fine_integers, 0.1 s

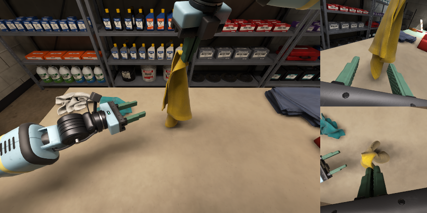R 528 -76 1187, 24 10 -96, 38 -93 0, 3. L 507 84 994, 56 -81 -18, -82 -57 -1, 57. Base. Head 0 46. Camera 183 0 1339, 70 0 -72, 0 -100 0
52786,-7556,118660,-30055,-5905,-4047,350,50741,8385,99356,18093,-9597,15096,5732,0,0,0,-14,7978

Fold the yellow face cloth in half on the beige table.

52875,-7427,117260,-30423,-4474,-4097,0,50779,7048,98624,18300,-8921,15611,6032,12,7,0,-13,7974
